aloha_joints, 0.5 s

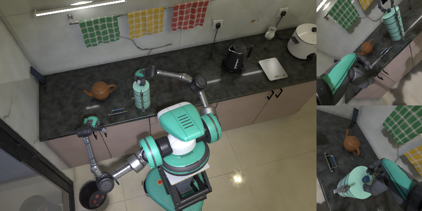R joints 121 13 -71 80 77 -89 44, 552 70 1118, 0 0 -100, 92 39 0, 36, tips 15 21 124, 24 72 125, 6 72 125, -10 40 66, -21 39 59. L joints -45 74 106 111 110 -95 -11, 357 446 1105, 9 -3 -100, -92 39 -9, 25, tips 15 -27 124, 24 -67 126, 6 -66 125, -10 -40 66, -22 -39 60. Torso joints 163. Base. Camera -447 374 2518, 48 -21 -85, -41 -91 -1
[-0.781, 1.285, 1.845, 1.943, 1.922, -1.656, -0.184, 0.26, 0.015, -0.027, 0.124, 0.024, -0.067, 0.126, 0.006, -0.066, 0.125, -0.010, -0.040, 0.066, -0.022, -0.039, 0.060, 2.115, 0.224, -1.241, 1.396, 1.347, -1.556, 0.772, 0.38, 0.015, 0.021, 0.124, 0.024, 0.072, 0.125, 0.006, 0.072, 0.125, -0.010, 0.040, 0.066, -0.021, 0.039, 0.059, 0.163, 0.000, 0.000, 0.000]

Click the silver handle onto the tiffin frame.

[-0.781, 1.287, 1.846, 1.945, 1.922, -1.656, -0.181, 0.25, 0.015, -0.027, 0.124, 0.024, -0.067, 0.126, 0.006, -0.066, 0.125, -0.010, -0.040, 0.066, -0.021, -0.039, 0.060, 2.167, 0.309, -1.138, 1.448, 1.415, -1.643, 0.713, 0.38, 0.015, 0.021, 0.124, 0.024, 0.072, 0.125, 0.006, 0.072, 0.125, -0.010, 0.040, 0.066, -0.021, 0.039, 0.059, 0.163, 0.000, 0.000, 0.000]
